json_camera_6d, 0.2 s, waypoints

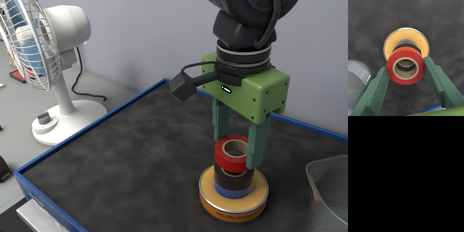R 94 50 445, 7 82 57, -53 -45 72, 60. Camera 1364, -7 -82 -57
{"arm": {"position": [0.094, 0.050, 0.445], "rotation": [-0.844, 0.354, -0.403, -0.532, -0.453, 0.716], "gripper": 0.060}}

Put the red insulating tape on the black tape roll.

{"arm": {"position": [0.093, 0.061, 0.454], "rotation": [-0.844, 0.354, -0.403, -0.532, -0.453, 0.715], "gripper": 0.051}}
